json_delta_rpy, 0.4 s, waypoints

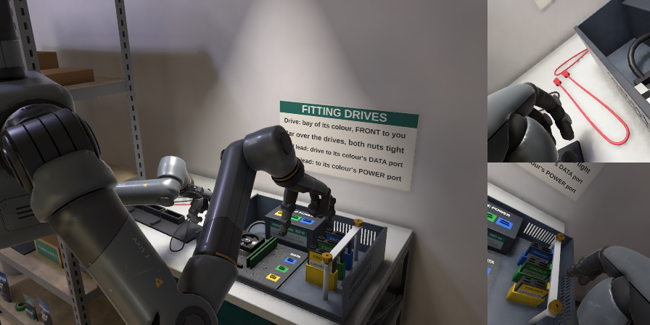R 533 -218 220, 0 -1 -100, 100 0 0, 96, tips 17 -13 122, 29 105 124, 6 107 124, -13 40 67. L 499 203 58, 0 0 -100, -89 -45 0, 5, tips 17 -29 107, 25 -58 108, 6 -44 74, -13 -40 66. Base. Camera 9 -790 636, 51 79 -34, 83 -55 -3

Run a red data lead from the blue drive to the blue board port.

{"right": {"position": {"x": 0.0, "y": -0.2, "z": -0.1}, "thumb": {"thumb_x": -0.1, "thumb_y": 0.2, "thumb_z": -0.3}, "index": {"index_x": 0.1, "index_y": 1.5, "index_z": 0.2}, "middle": {"middle_x": 0.0, "middle_y": 0.2, "middle_z": -0.2}, "ring": {"ring_x": -0.2, "ring_y": 0.0, "ring_z": 0.1}}, "left": {"position": {"x": 0.1, "y": -0.3, "z": -11.1}, "rotation": {"roll": -0.1, "pitch": -0.1, "yaw": -0.1}, "thumb": {"thumb_x": 0.1, "thumb_y": -2.0, "thumb_z": 0.4}, "index": {"index_x": 0.1, "index_y": -3.3, "index_z": 1.0}, "middle": {"middle_x": 0.0, "middle_y": 0.0, "middle_z": 1.2}, "ring": {"ring_x": 0.0, "ring_y": 0.0, "ring_z": 0.2}}}
